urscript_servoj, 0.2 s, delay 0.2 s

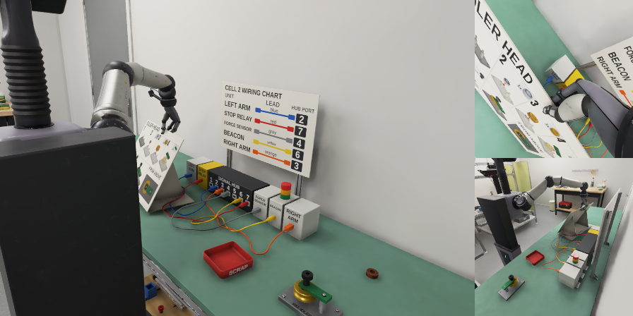R joints 130 23 -60 60 31 -71 30, 416 -549 256, 5 51 -86, -8 -86 -51, 0, tips 13 33 104, 17 43 106, 3 42 104, -11 40 103. Torso joints 823. Base. Camera -675 166 585, 65 -69 -32, -72 -69 4
servoj([2.2607, 0.4092, -1.0554, 1.0452, 0.5396, -1.2425, 0.5280])
rq_move(255)
set_thumb([0.013, 0.033, 0.104])
set_index([0.017, 0.043, 0.106])
set_middle([0.003, 0.042, 0.104])
set_ring([-0.011, 0.040, 0.103])
set_torso([0.823])
set_base([0.000, 0.000, 0.0000])

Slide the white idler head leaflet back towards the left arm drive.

servoj([2.2330, 0.5178, -1.0570, 0.8937, 0.5228, -1.2975, 0.5124])
set_thumb([0.018, 0.066, 0.084])
set_index([0.016, 0.022, 0.094])
set_middle([0.004, 0.037, 0.101])
set_ring([-0.009, 0.033, 0.099])
